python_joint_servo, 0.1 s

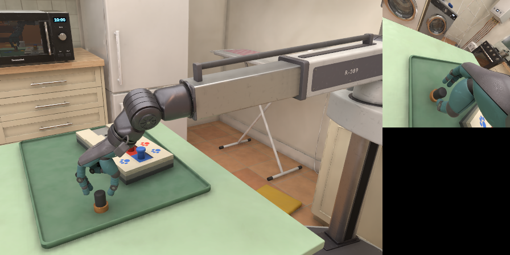R joints -4 84 258 -24 -55 42, 885 15 61, -1 0 -100, 87 -49 -1, 41, tips 15 20 121, 24 76 123, 6 76 123, -9 31 78, -18 32 70. Torso joints 635. Camera 886 647 470, -31 -87 -38, -94 33 2
arm.servo_j([-0.075, 1.472, 0.258, -0.412, -0.961, 0.733])
arm.gripper.move(0.041)
arm.move_thumb(0.015, 0.020, 0.121)
arm.move_index(0.024, 0.076, 0.123)
arm.move_middle(0.006, 0.076, 0.123)
arm.move_ring(-0.009, 0.031, 0.078)
arm.move_little(-0.018, 0.032, 0.070)
torso.move(0.635)

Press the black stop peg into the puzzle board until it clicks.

arm.servo_j([-0.075, 1.453, 0.259, -0.418, -0.945, 0.742])
arm.move_index(0.023, 0.075, 0.122)
arm.move_middle(0.006, 0.075, 0.123)
